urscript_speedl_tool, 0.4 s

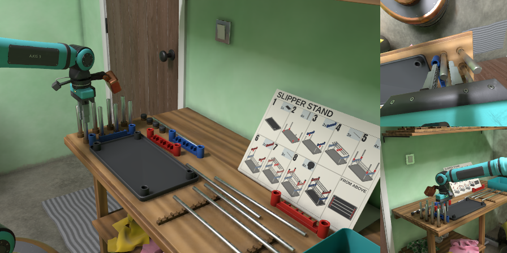R -374 561 1290, 0 100 0, -58 0 81, 26. Base. Camera 671, 1 41 91, 100 -2 0

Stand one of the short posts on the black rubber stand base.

speedl(in_tool([0.001, 0.001, -0.015, 0.00, 0.00, 0.00]), a=5)
rq_move(254)
set_base([0.000, 0.000, 0.000])
